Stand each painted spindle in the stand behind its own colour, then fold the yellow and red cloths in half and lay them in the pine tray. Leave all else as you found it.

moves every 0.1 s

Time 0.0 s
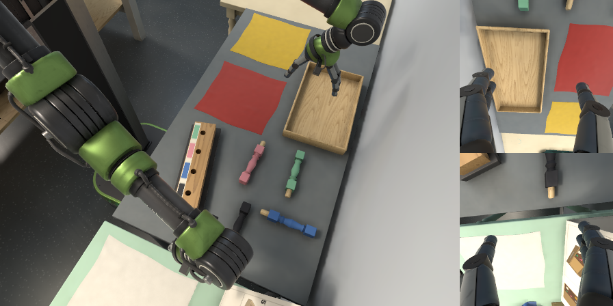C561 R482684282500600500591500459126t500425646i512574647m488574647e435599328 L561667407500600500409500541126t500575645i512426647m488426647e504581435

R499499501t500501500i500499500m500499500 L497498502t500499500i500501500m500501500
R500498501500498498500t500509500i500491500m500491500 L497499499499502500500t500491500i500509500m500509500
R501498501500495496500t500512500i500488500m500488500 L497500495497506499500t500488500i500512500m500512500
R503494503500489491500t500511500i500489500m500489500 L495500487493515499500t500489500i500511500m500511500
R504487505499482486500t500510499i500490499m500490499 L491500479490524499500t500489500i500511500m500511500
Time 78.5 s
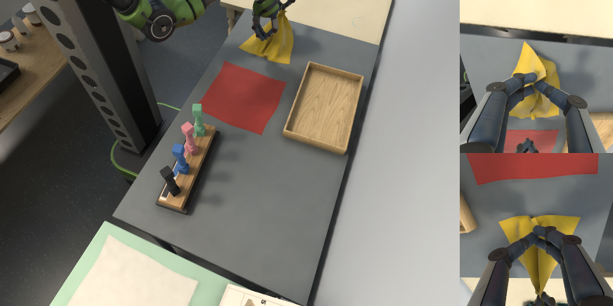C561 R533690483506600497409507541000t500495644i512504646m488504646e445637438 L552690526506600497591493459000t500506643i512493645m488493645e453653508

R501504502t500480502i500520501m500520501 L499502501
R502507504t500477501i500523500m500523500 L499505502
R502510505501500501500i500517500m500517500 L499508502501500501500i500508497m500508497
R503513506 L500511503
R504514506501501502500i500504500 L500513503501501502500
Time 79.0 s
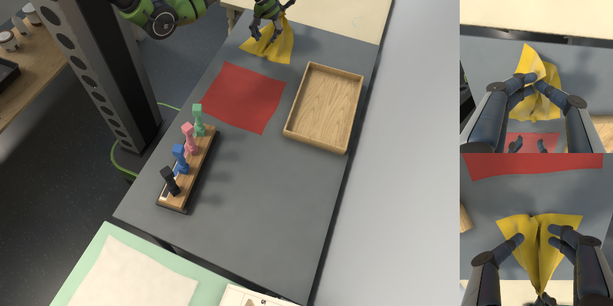C561 R534693484505600498409506541039t500471646i512527647m488527647e447636439 L553692527505600498591494459000t500506643i512493645m488493645e453653508

R504515505 L500516504
R503514504501501502500 L501517504501501502500
R502513502 L501519504
R500512501501500502500 L501518504501500502500
R500514500501500502500 L500519504501500502500
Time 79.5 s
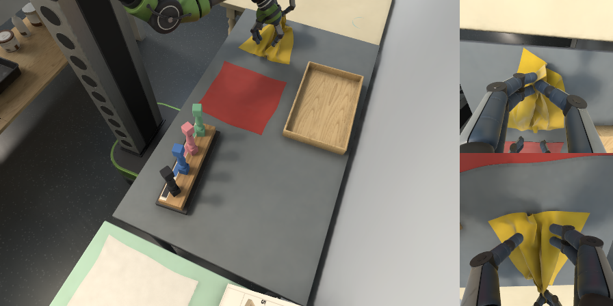C561 R535699486503600498409503542041t500470645i512529647m488528647e450633441 L553699528503600498591497458000t500506643i512493645m488493645e454653509

R499515500 L500518503
R499516499501501501500 L500517503502501501500
R499516499501500501500 L500514502
R499514499501500501500 L500511501501500501500
R499511500501500501500 L500507500
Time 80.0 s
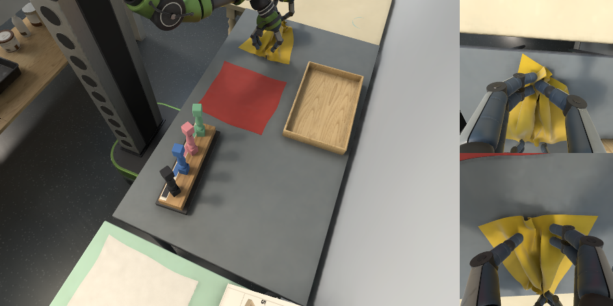C561 R535706486500600500409500542041t500470645i512529647m488528647e452631442 L554707530500600500591500457000t500506643i512493645m488493645e456653509

R499507500 L500505500500500501500
hold
L499501500
R499500499
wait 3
R499501500
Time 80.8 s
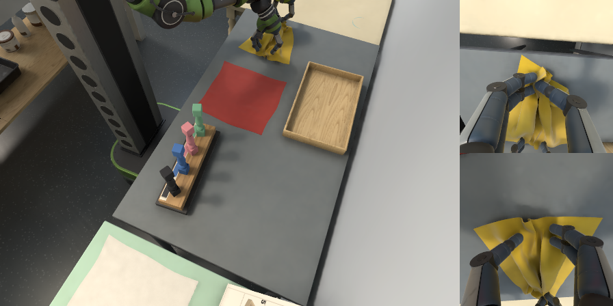C561 R536708486499600500409499542041t500470645i512529647m488528647e453630443 L554708530499600500590501457000t500506643i512493645m488493645e456653509

R500503501
R501504502
R501504502
R500502501
R499500500
